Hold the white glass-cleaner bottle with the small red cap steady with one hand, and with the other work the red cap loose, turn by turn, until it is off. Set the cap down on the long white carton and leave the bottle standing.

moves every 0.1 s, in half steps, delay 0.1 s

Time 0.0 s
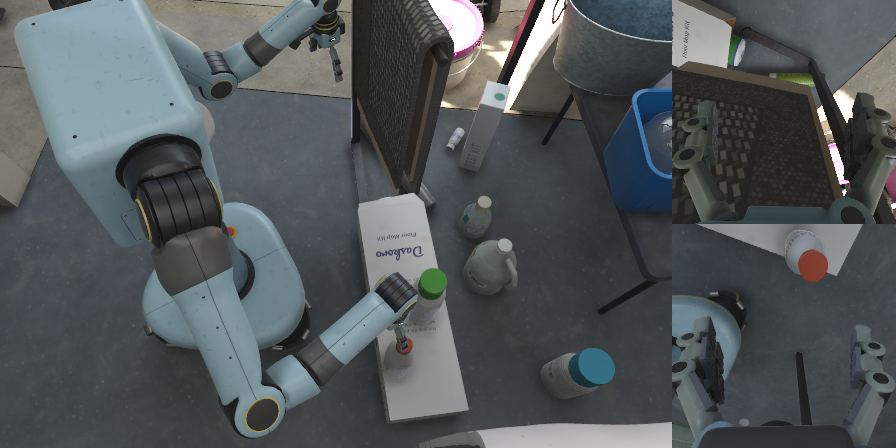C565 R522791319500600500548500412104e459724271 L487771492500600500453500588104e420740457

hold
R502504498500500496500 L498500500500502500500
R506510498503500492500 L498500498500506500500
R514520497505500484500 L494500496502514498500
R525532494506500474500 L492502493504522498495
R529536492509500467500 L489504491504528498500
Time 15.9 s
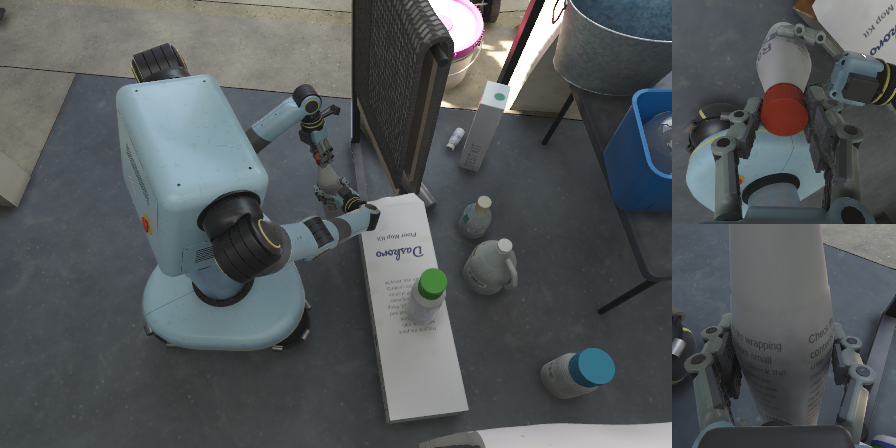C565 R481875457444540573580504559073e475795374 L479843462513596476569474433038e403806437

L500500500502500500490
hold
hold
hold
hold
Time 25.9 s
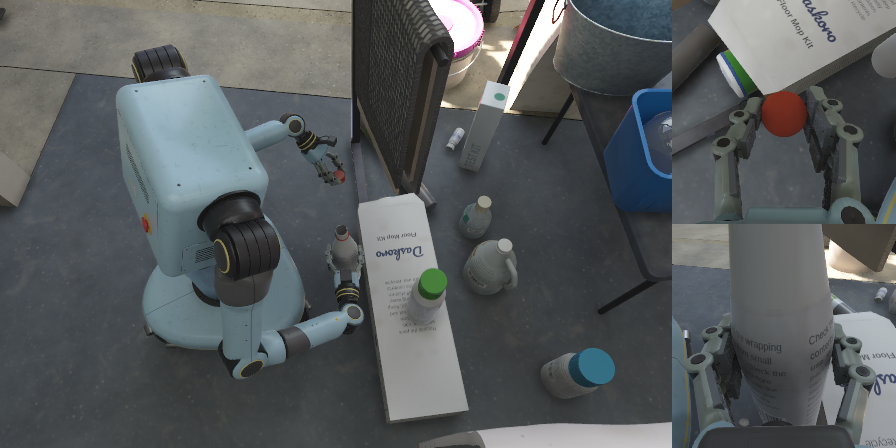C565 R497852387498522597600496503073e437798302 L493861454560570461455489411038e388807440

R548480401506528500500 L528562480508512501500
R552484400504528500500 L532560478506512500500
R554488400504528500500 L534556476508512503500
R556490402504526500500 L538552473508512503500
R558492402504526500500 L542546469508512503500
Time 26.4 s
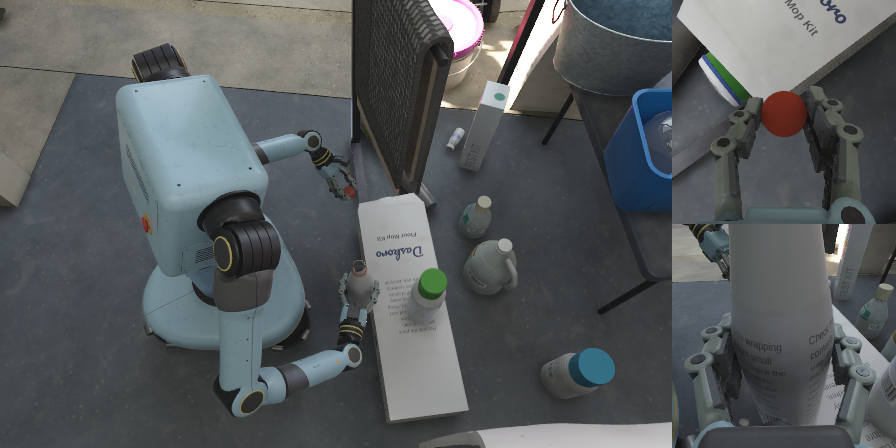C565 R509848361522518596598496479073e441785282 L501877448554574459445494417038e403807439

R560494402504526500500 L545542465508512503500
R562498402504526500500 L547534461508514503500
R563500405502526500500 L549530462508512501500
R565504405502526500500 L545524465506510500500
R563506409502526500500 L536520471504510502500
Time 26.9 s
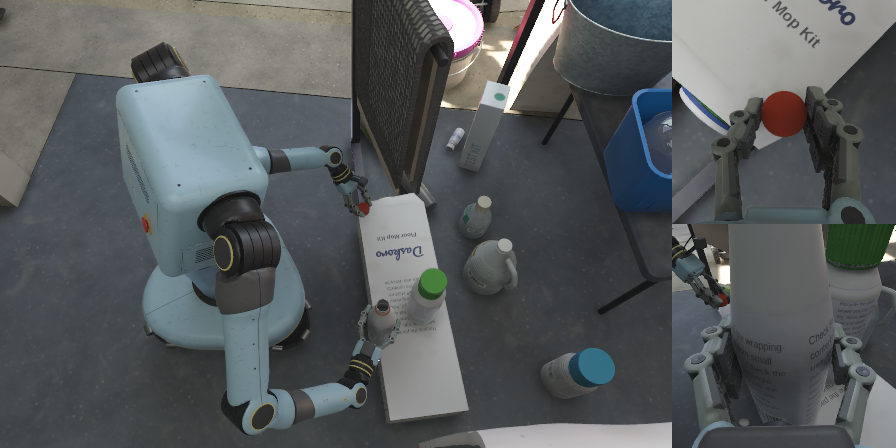C565 R524847336542515589591498458073e448778274 L514888438548577458435498424038e422803440

R558512418502524500500 L528518480504508502500
R549516434502522502500 L517514487
R533520456502516500500 L509512493
R518522477500510500500 L504508496
R509524491500506500500 L500506498
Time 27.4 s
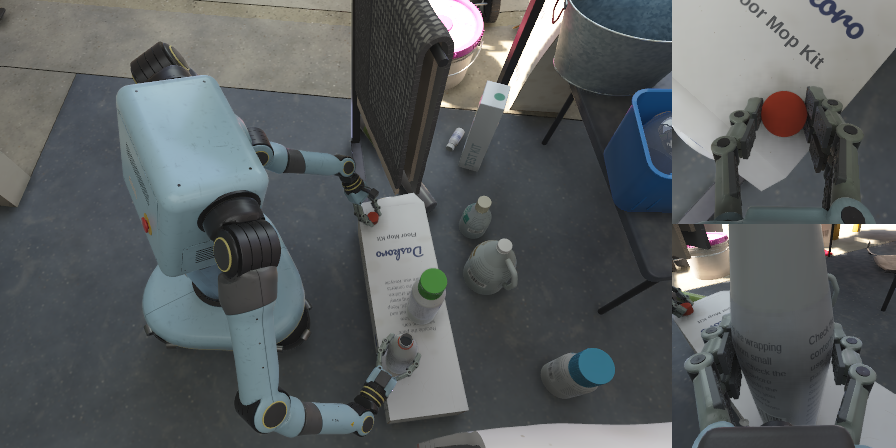C565 R537851317558514580581500442073e454781276 L520893433544579458431500428038e434798443

R504522496 L502504500
R502518500 L502506500
R500512500
R498508500 L500504500
R500502498
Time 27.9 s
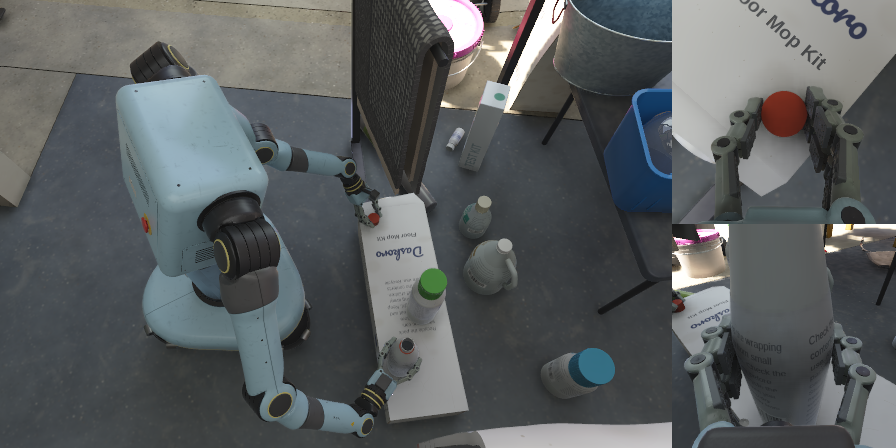C565 R538857316560514579580500440073e456786281 L521895433544579457431499428038e437796445

R502500500
hold
hold
hold
R500502500500500500529 L500504498502500498527
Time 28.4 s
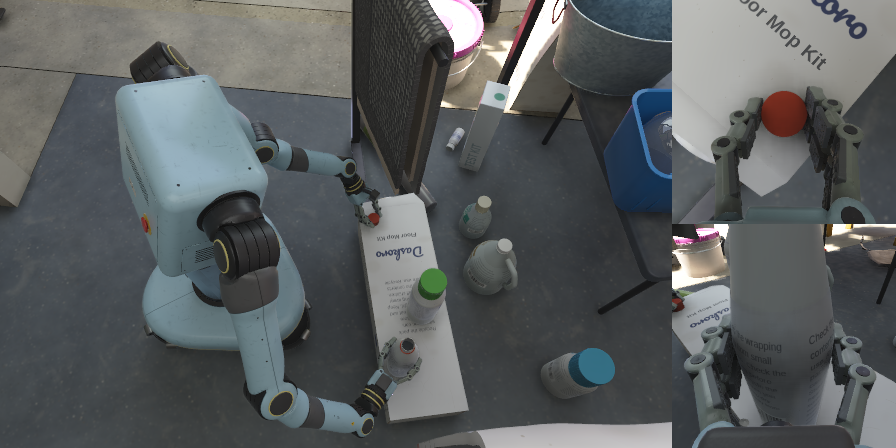C565 R538858316560514579580500440073e456786282 L521895433544579457431499428038e437796446

hold
hold
hold
hold
hold
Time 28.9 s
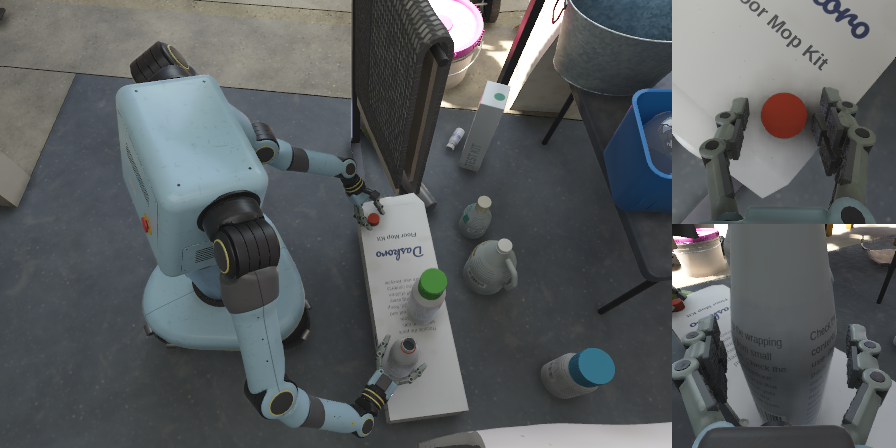C565 R538858316560514579580500440104e457787282 L521895433544579458431500428062e438796445

R496498496 L496498502
R491496487 L494494506
R480494474 L489486511500502500503
R469494460 L485474519
R460492447 L476466526500500500505
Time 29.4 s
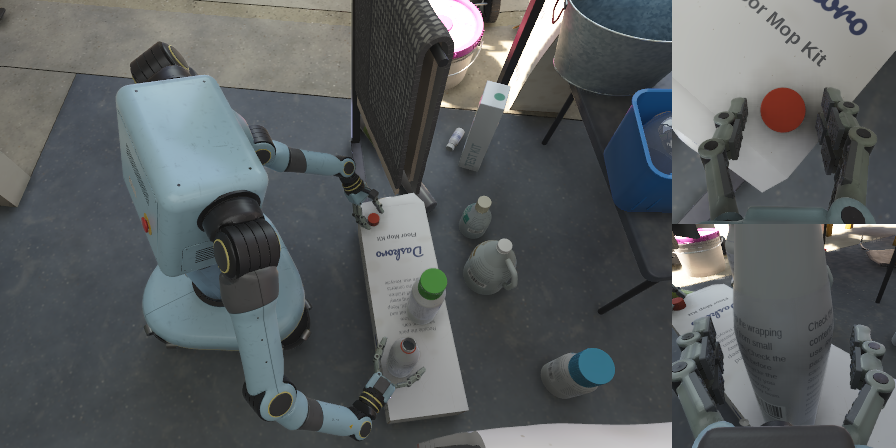C565 R536858313560514579580500440104e456785281 L520894434544579457431500428065e434798444

R454492442 L467462534
R456490443 L463460541
R458490445 L458460545
R465492455 L458462545500500498504
R476496470 L459464543
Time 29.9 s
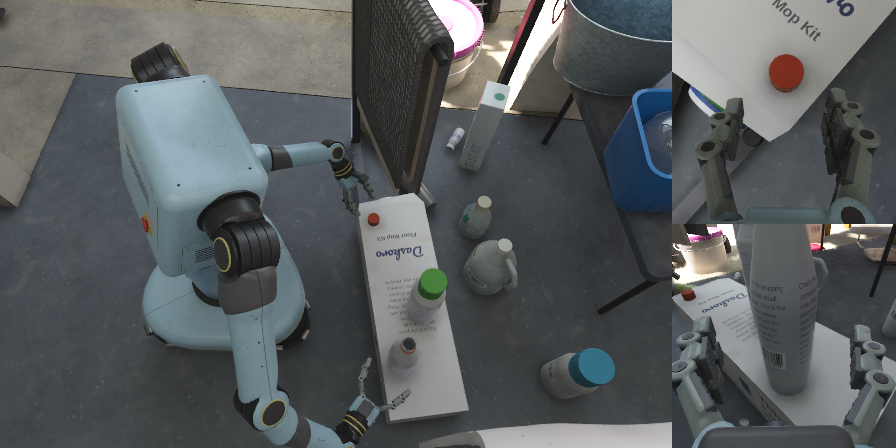C565 R525856298560515579580500440104e453781276 L511884444544579458431500428070e419804441

R487498483 L467472536
L478482524498502500500
L487490513
hold
L500498502
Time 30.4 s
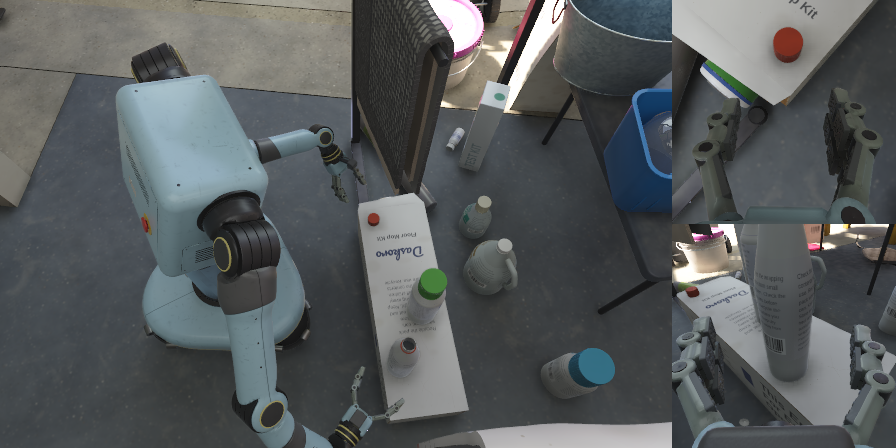C565 R521855294560514579580500440104e452780275 L504878452544579457431500428074e410806444

hold
R500498500
hold
hold
hold
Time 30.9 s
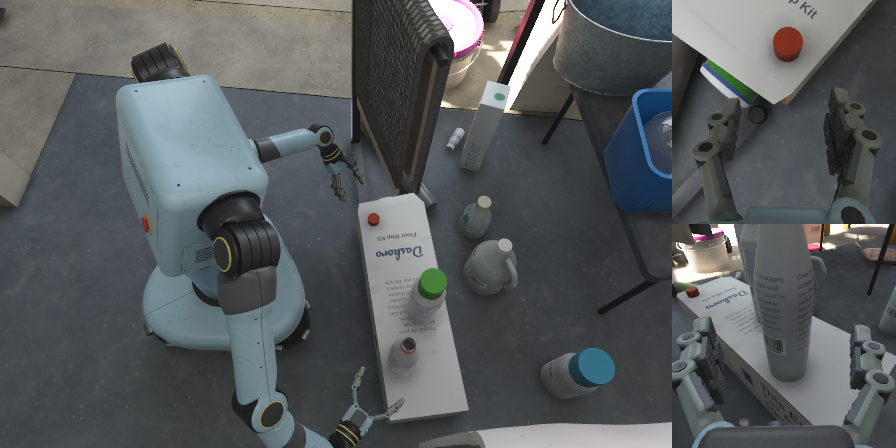C565 R521855294560514579580500440104e452780275 L504878452544579457431500428074e410806444

hold
hold
hold
hold
hold
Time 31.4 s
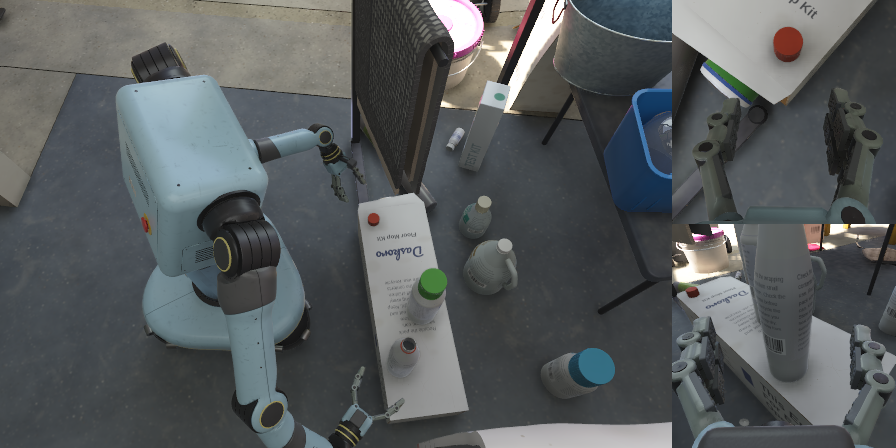C565 R521855294560514579580500440104e452780275 L504878452544579457431500428074e410806444

done
